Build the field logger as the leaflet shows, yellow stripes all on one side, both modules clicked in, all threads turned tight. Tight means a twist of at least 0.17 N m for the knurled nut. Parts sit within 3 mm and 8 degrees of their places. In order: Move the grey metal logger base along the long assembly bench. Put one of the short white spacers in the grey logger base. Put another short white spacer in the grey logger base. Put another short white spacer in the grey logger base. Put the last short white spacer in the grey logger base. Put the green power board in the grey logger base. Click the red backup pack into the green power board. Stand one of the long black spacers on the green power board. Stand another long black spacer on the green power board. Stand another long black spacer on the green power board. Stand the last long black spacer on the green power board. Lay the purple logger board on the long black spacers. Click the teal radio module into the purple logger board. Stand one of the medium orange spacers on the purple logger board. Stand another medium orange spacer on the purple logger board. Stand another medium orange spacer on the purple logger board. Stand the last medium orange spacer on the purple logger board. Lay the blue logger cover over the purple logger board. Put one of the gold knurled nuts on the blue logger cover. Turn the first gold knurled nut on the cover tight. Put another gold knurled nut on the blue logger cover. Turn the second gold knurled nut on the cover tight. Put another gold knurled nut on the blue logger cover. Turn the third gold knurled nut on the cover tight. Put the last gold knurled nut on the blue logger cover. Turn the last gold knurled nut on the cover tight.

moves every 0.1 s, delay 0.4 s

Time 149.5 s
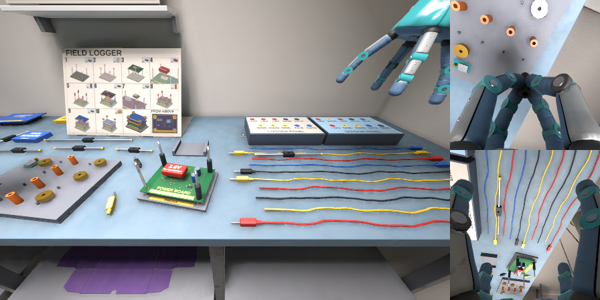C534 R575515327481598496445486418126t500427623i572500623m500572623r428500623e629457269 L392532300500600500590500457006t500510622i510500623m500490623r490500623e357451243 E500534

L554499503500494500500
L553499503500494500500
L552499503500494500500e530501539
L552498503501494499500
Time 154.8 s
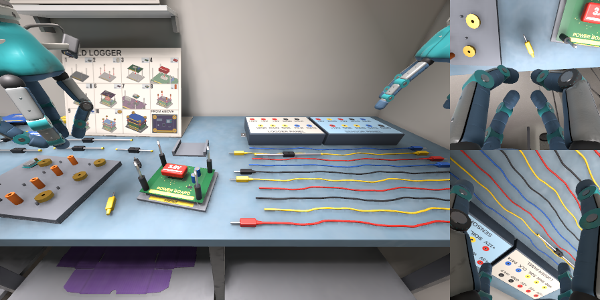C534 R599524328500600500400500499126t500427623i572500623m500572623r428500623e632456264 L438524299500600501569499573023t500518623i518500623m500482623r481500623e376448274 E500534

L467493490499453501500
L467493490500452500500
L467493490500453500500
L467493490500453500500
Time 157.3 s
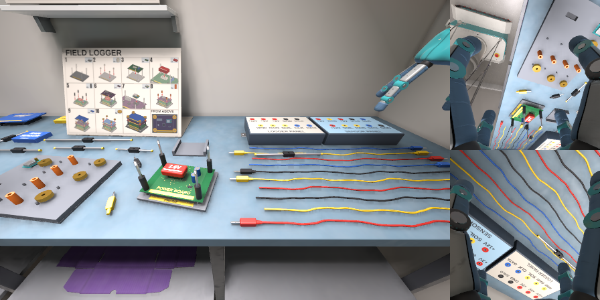C534 R599524328500600500400500498126t500427623i586500617m500572623r414500617e632457264 L386515285517598505413513548117t500565623i565500623m500435623r435500623e355444215 E500534

B499500503
B495500510
B491500521
R499497497 B487500531
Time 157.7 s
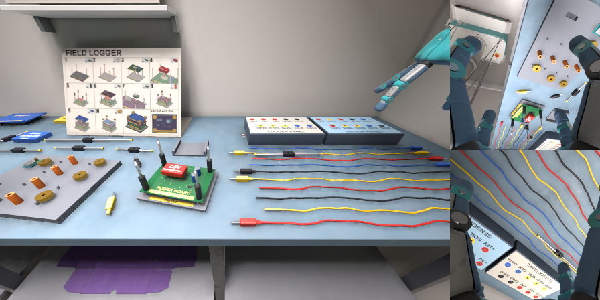C534 R599524328500600500400500498126t500427623i594500610m500572623r406500610e632457264 L386515285517598505413513548117t500565623i565500623m500435623r435500623e355444215 E500534

R499497498 L499498497 B484501540
B480502550
R500499501 B477502560
R499499500 L500499499 B474503571
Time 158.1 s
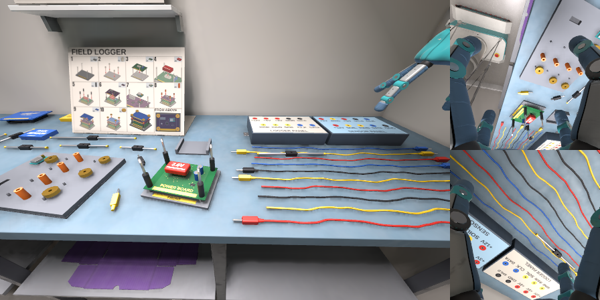C534 R599525328500600500400500498126t500427623i596500609m500572623r404500609e632457264 L386515285517598505413513548117t500565623i565500623m500435623r435500623e355444214 E500534

R499499500 L499499498 B471503581
B468504594
R499499500 L500499498500499500500 B467504603
B467505606
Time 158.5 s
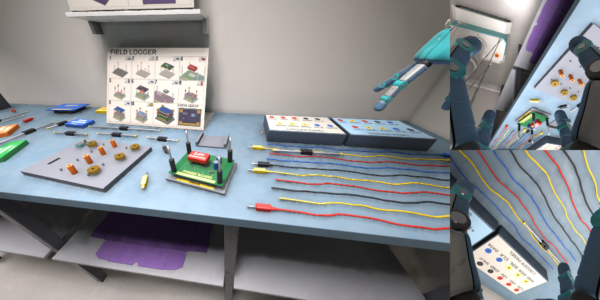C534 R598524328500600500400500498126t500427623i596500609m500572623r404500609e632457264 L386515285517598505413513548117t500565623i565500623m500435623r435500623e356444215 E500534

R500499500500499500500 L500499500 B467507607
B466507610
B467509609
B469510606
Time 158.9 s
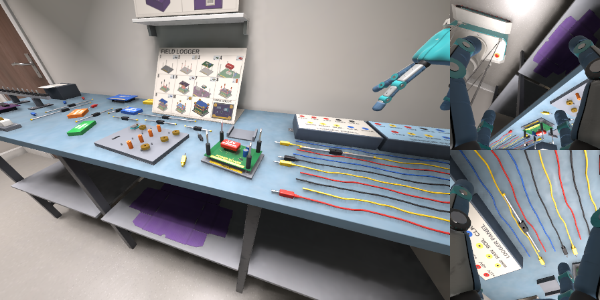C534 R598524329500600500400500498126t500427623i596500609m500572623r404500609e632457265 L386515284517598505413513548117t500565623i565500623m500435623r435500623e356444215 E500534

B471512603
L500499501 B472512601
B474513596
B477514588
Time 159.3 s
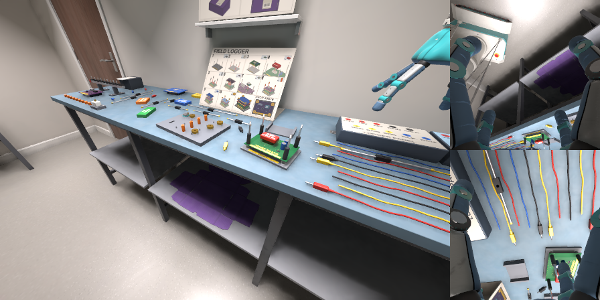C534 R598524329500600500400500497126t500427623i596500609m500572623r404500609e632457265 L386515284517598505413513548117t500565623i565500623m500435623r435500623e356444215 E500534

B480516580
B482516574
B485517565
R501499499 L501499500 B489518554
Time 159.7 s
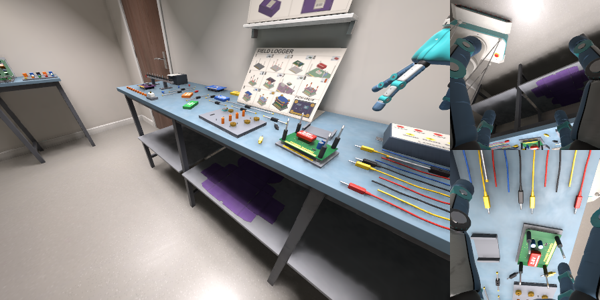C534 R598524329500600500400500497126t500427623i596500609m500572623r404500609e632457265 L386515284518598506413513548117t500565623i565500623m500435623r435500623e356444215 E500534

L500499502 B493519543
R500499500500501500500 L500499502
L501499501500501500500 B502520514
R502499499 L502499501 B507521504
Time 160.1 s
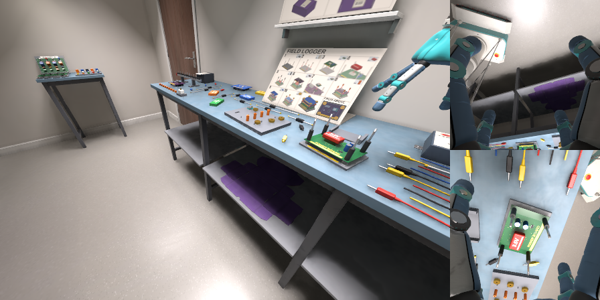C534 R598524329500600500400500497126t500427623i596500609m500572623r404500609e632457265 L386515284517598506413513548117t500565623i565500623m500435623r435500623e356444215 E500534

B512522493
R501500501 B516521486
B521521488
R501498498 B526521490
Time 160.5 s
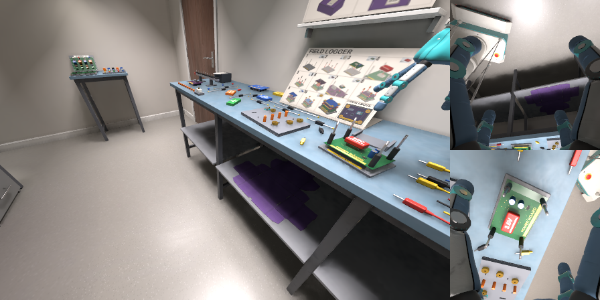C534 R598524328500600500400500498126t500427623i596500609m500572623r404500609e632457265 L386515284517598506413513548117t500565623i565500623m500435623r435500623e355444215 E500534

L499499500 B530521491
B535521493
B540521496
B544521498
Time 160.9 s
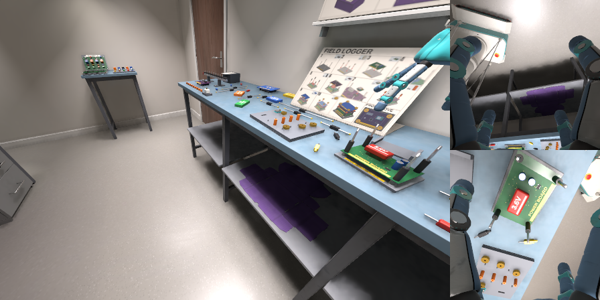C534 R598524328500600500400500498126t500427623i596500609m500572623r404500609e632457264 L386515285517598505413513548117t500565623i565500623m500435623r435500623e355444215 E500534

B548521499
B551520500
B555520502
B559520503
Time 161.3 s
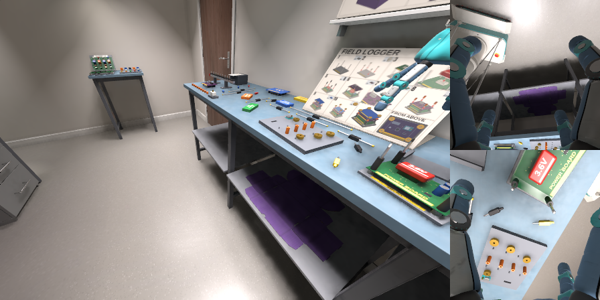C534 R599524328500600500400500498126t500427623i596500609m500572623r404500609e632457264 L386515285517598505413513548117t500565623i565500623m500435623r435500623e355444215 E500534

B562520504
B563520506
B565519507
B568519506
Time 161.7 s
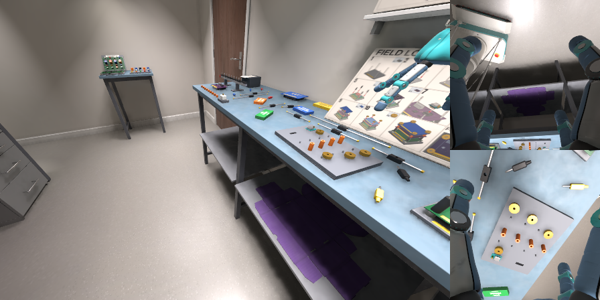C534 R598524328500600500400500498126t500427623i596500609m500572623r404500609e632457265 L386515285517598505413513548117t500565623i565500623m500435623r435500623e355444215 E500534

B570519507
B571519508
B571519509
L500499499 B572518508
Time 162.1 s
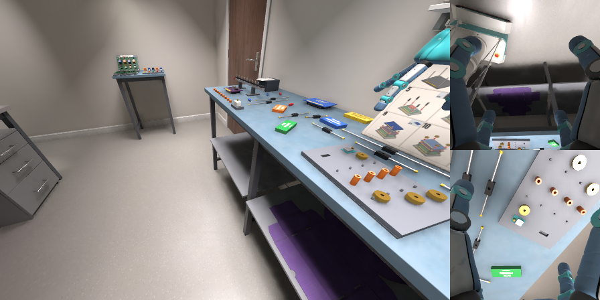C534 R598524328500600500400500498126t500427623i596500609m500572623r404500609e632457265 L386515285517598505413513548117t500565623i565500623m500435623r435500623e355444215 E500534

B572518508
B571518508
B571518508
B570518507
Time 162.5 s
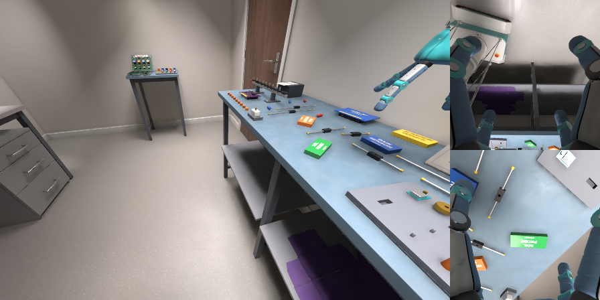C534 R598524328500600500400500498126t500427623i596500609m500572623r404500609e632457264 L386515285517598505413513548117t500565623i565500623m500435623r435500623e355444215 E500534

B568518506
B567518506
B564518506
B562518505
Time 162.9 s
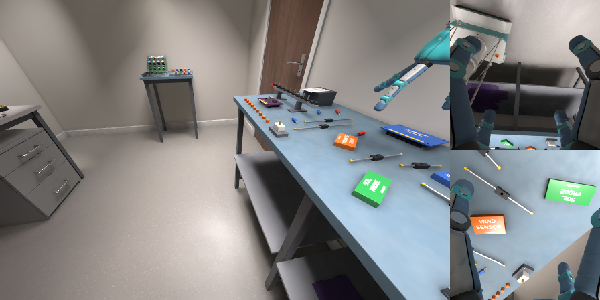C534 R599524328500600500400500498126t500427623i596500609m500572623r404500609e632457264 L386515285517598505413513548117t500565623i565500623m500435623r435500623e355444215 E500534

B560518503
B556517501
B553517500
B550518499
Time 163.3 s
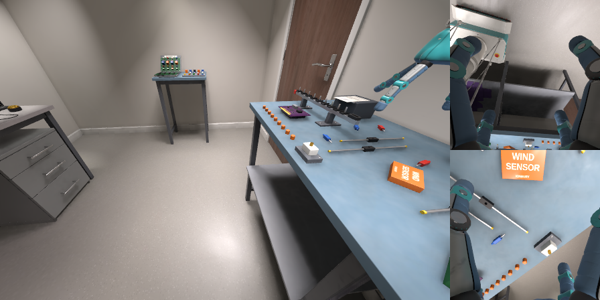C534 R599524328500600500400500498126t500427623i596500609m500572623r404500609e632457264 L386515285517598505413513548117t500565623i565500623m500435623r435500623e355444215 E500534

B547518498
B543518496
B539518495
B535518493
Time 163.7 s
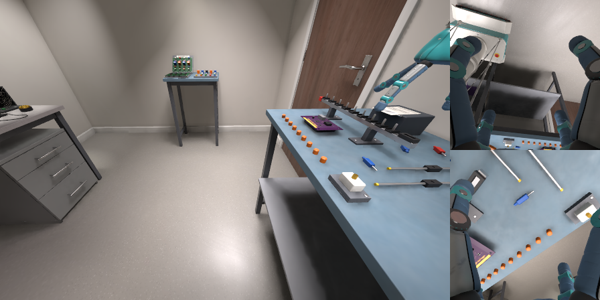C534 R599524328500600500400500498126t500427623i596500609m500572623r404500609e632457264 L386515285517598505413513548117t500565623i565500623m500435623r435500623e355444215 E500534

B530518490
B526518489
B522518488
B517519485
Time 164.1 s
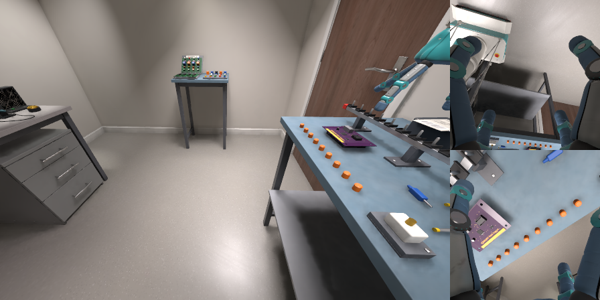C534 R599524328500600500400500498126t500427623i596500609m500572623r404500609e632457264 L386515285517598505413513548117t500565623i565500623m500435623r435500623e355444214 E500534

B512519483
B508519482
hold
hold
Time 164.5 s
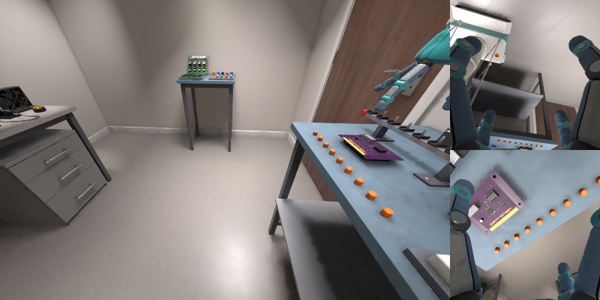C534 R599524328500600500400500498126t500427623i596500609m500572623r404500609e632457264 L386515285517598505413513548117t500565623i565500623m500435623r435500623e355444214 E500534

hold
hold
hold
hold
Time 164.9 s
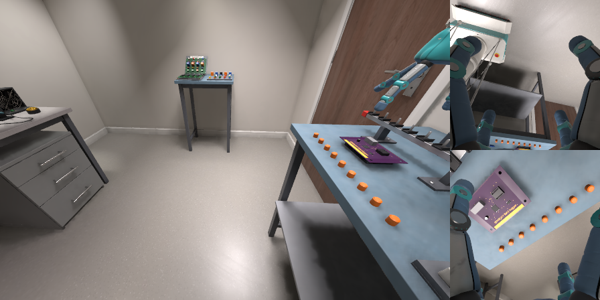C534 R598524328500600500400500498126t500427623i596500609m500572623r404500609e632457264 L386515285518598505413513548117t500565623i565500623m500435623r435500623e356444214 E500534

hold
hold
R503498509500501500500t500507500m500494500 B500500500
R507499520500502500500t500510501m500492502
